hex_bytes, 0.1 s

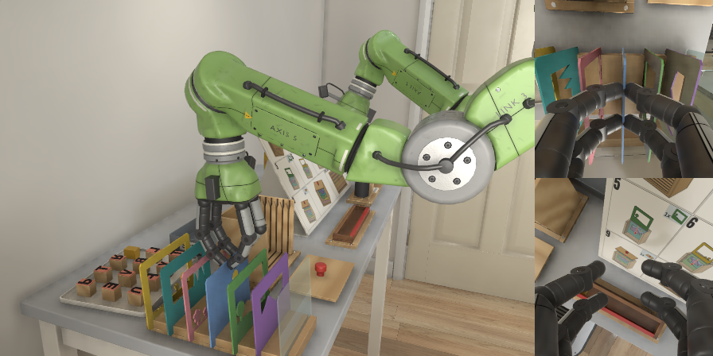R 144 247 1008, -42 91 -5, -11 0 99, 34, tips 18 -25 147, 18 25 147, -18 25 147, -18 -25 147. L -50 309 617, 7 100 -3, 92 -7 -39, 0, tips 18 6 146, 18 -7 146, -18 -7 146, -18 7 146. Base. Camera 427, 0 29 96, 100 -1 0

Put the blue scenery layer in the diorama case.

800800800800800800BA1800800800800800800800800800800800800800800800800800800FFF8008008008007F1805800800800800800800800800800
